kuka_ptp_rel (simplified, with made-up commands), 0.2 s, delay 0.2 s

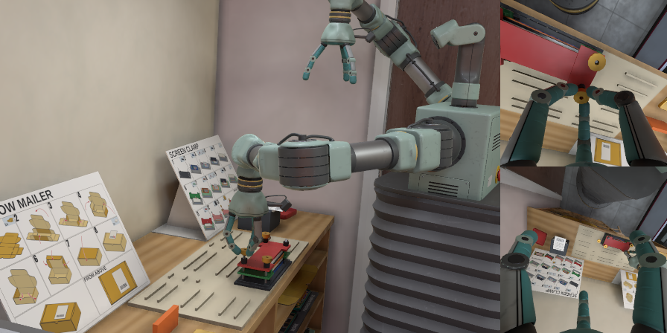R joints 132 9 -81 78 -108 144 113, 382 2 512, 0 0 -100, 0 100 0, 142, tips 0 -82 147, 71 41 147, -71 41 147. L joints 85 72 -93 115 -126 101 168, 407 387 99, 0 0 -100, -91 41 0, 19, tips 0 13 145, 17 -9 146, -17 -9 146. Torso joints 410. Base. Camera -282 1517 577, 51 -84 -20, -85 -53 6

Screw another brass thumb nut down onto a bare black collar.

L: PTP_REL {A1 -0.41, A2 -0.06, A3 -0.02, A4 -0.18, A5 -0.07, A6 -0.45, A7 0.11}
L: GRIP(3.5)
